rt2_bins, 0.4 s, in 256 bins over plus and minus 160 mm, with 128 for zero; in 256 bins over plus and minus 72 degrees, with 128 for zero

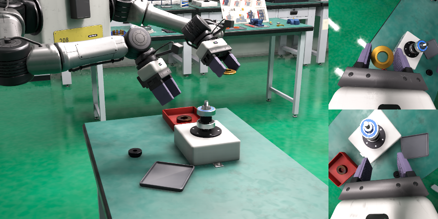R 584 -67 167, 55 20 -81, 44 -90 7, 64. L 606 173 202, 79 -8 -60, -10 -100 0, 55. Base. Camera 1361 -900 521, -65 68 -33, 73 69 -2

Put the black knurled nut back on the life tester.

0 106 93 98 116 151 135 81 152 55 128 128 126 114 133 128 128 128
